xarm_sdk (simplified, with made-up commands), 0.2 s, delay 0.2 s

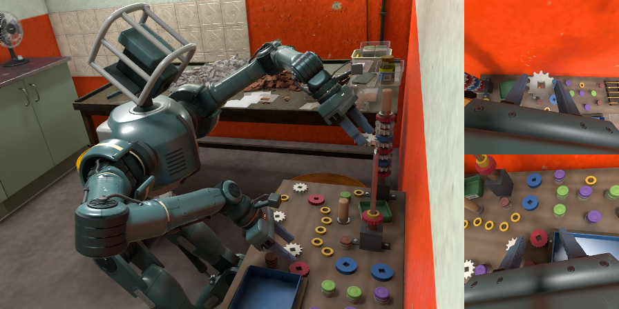R 463 -161 96, 62 20 -76, 30 -95 -1, 63. L 610 22 317, 66 -13 -74, -19 -98 1, 50. Base. Camera 675 -863 741, -38 80 -46, 92 37 -12
right.set_servo_cartesian([463.2, -160.8, 95.6, -179.4, -40.6, 17.2])
right.set_gripper_position(484)
left.set_servo_cartesian([610.0, 22.0, 317.2, 179.6, -42.2, -10.6])
left.set_gripper_position(387)
base.move(0.0, 0.0, 0.0)

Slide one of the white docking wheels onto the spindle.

left.set_servo_cartesian([633.4, 12.9, 316.1, 179.5, -42.4, -10.6])
left.set_gripper_position(349)
base.move(-0.1, -0.1, 0.0)
